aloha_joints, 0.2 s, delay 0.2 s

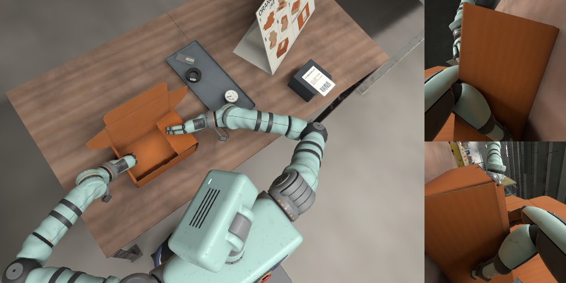R joints 30 63 -31 118 111 -24 -68, 488 -129 67, 56 45 -70, 0 84 54, 66, tips 12 -2 104, 18 78 105, 3 77 105. L joints 67 62 -71 112 92 -22 -48, 497 55 28, 48 -30 -82, 19 95 -24, 22, tips 1 7 102, 15 -28 95, 4 -26 99. Torso joints 178. Base. Camera 119 131 1179, 22 -29 -93, -57 -81 12
[1.170, 1.075, -1.235, 1.961, 1.609, -0.392, -0.833, 0.27, 0.001, 0.007, 0.102, 0.015, -0.028, 0.095, 0.004, -0.026, 0.099, 0.525, 1.098, -0.548, 2.067, 1.943, -0.420, -1.182, 0.82, 0.012, -0.002, 0.104, 0.018, 0.078, 0.105, 0.003, 0.077, 0.105, 0.178, 0.000, 0.000, 0.000]

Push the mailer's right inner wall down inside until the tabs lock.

[1.140, 1.065, -1.230, 1.952, 1.599, -0.357, -0.887, 0.26, 0.001, 0.007, 0.103, 0.015, -0.029, 0.096, 0.004, -0.026, 0.099, 0.562, 1.083, -0.579, 2.047, 1.923, -0.416, -1.165, 0.82, 0.013, 0.000, 0.104, 0.017, 0.079, 0.106, 0.003, 0.079, 0.105, 0.177, 0.000, 0.000, -0.001]
